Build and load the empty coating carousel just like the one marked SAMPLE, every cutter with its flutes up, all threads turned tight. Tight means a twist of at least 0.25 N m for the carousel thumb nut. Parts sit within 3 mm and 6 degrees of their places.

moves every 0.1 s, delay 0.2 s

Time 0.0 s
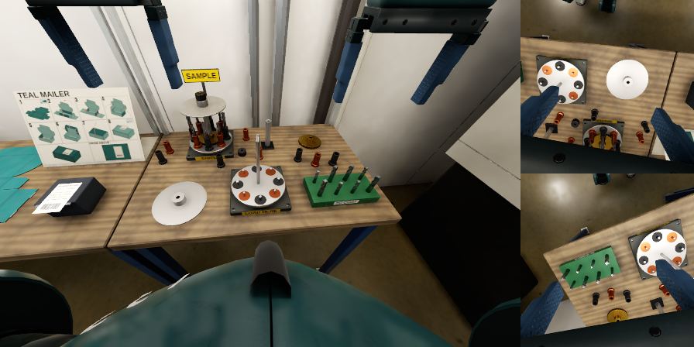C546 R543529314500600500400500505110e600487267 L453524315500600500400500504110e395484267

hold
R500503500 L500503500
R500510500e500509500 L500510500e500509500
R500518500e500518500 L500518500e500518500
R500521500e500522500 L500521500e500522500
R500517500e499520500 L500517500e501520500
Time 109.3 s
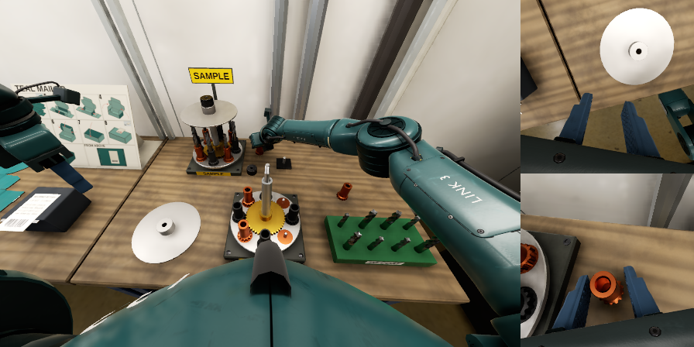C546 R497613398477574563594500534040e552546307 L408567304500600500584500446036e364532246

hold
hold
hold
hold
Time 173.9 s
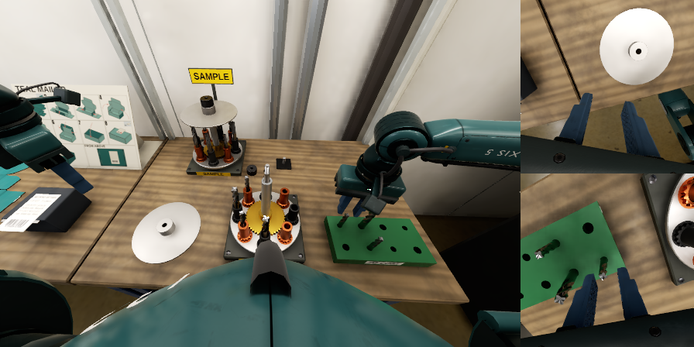C546 R553595305500600500403500524025e620528271 L408568304500600500584500446036e364533246

hold
hold
R499510501
R499519502
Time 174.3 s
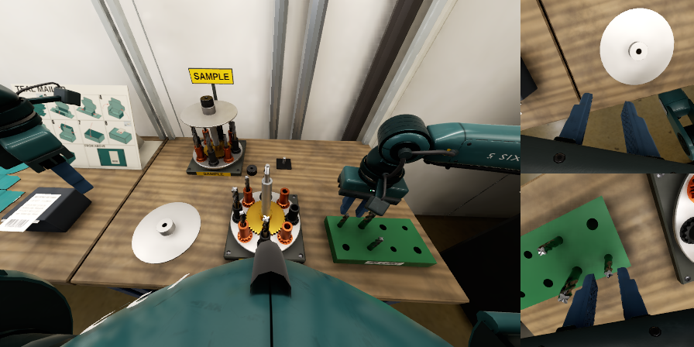C546 R554595305500600500403500524025e620528271 L408568304500600500584500446036e364533246

R500520502
R500516501
R500513500
R500511500
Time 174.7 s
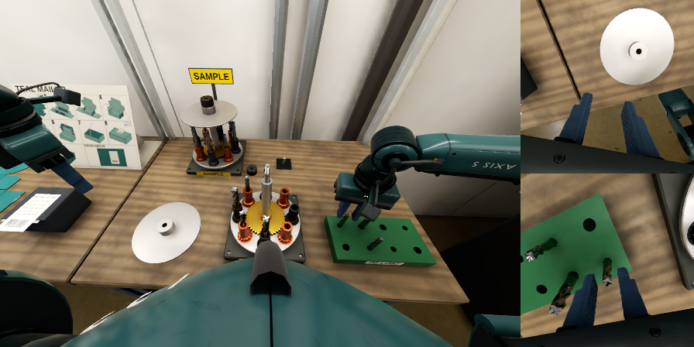C546 R554603306501600500403501524025e619532273 L408568304500600500584500446036e364533246

R500506500e498499502
R500502500
hold
hold
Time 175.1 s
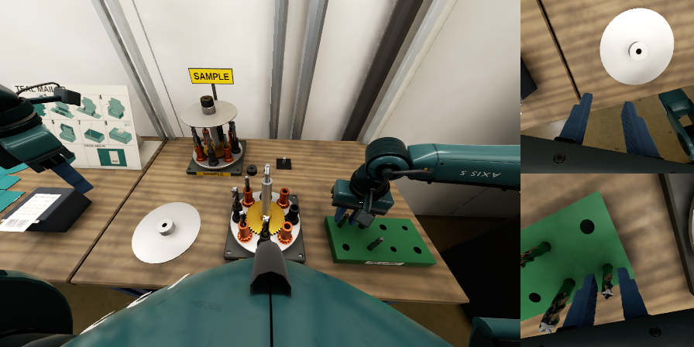C546 R554606306501600500403501524025e619532274 L408568304500600500584500446036e364533246

R500500500500499501475
hold
R500500500500500500500
hold
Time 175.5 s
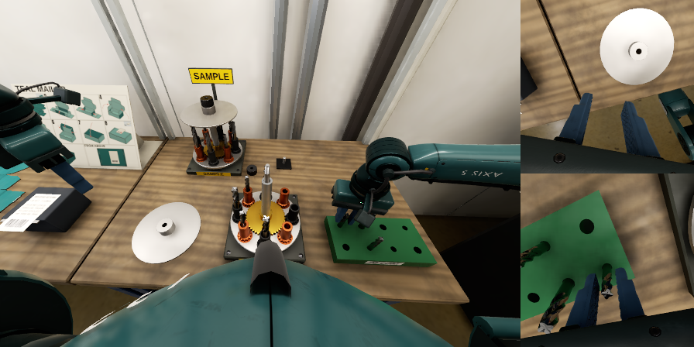C546 R554606306500600500403500523012e619532273 L408567304500600500584500446036e364533246

hold
hold
R500494500
R500484500
R498476500
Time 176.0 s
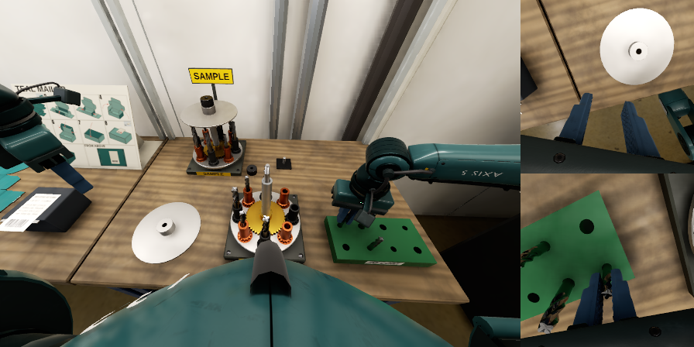C546 R554606306500600500403500524011e619532273 L408567304500600500584500446036e364533246

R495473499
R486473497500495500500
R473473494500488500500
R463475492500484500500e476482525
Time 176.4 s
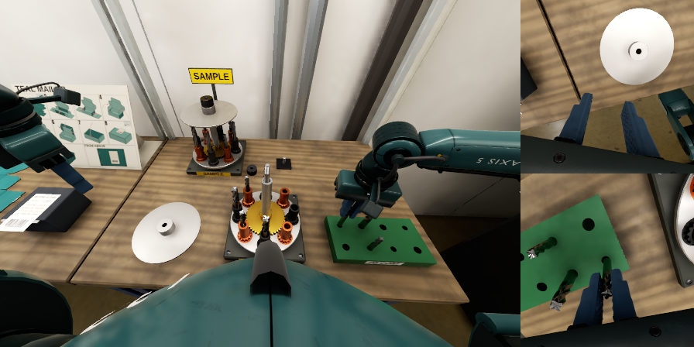C546 R552596305500600501403500523011e618528274 L408567304500600500584500446036e364533246

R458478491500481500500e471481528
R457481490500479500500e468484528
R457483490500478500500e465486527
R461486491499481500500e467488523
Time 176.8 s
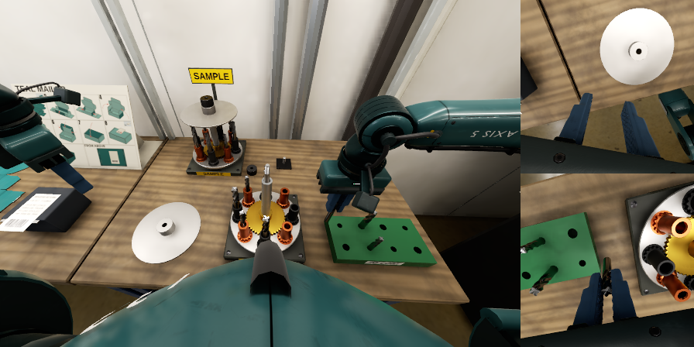C546 R535585302500600501400500497002e606520285 L408567304500600500584500446036e364532246

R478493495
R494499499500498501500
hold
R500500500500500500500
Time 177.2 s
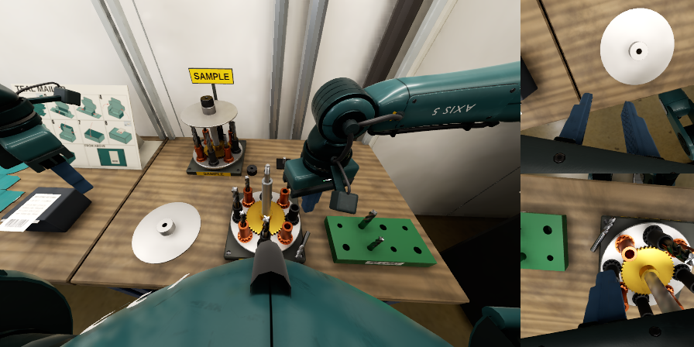C546 R522580299501600500403501475000e597517292 L408568304500600500584500446036e364533246

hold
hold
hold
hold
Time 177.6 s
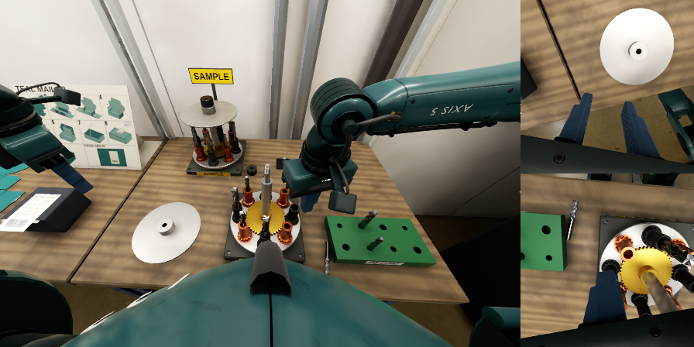C546 R522580299500600500403500475000e596517292 L408568304500600500584500446036e364533246

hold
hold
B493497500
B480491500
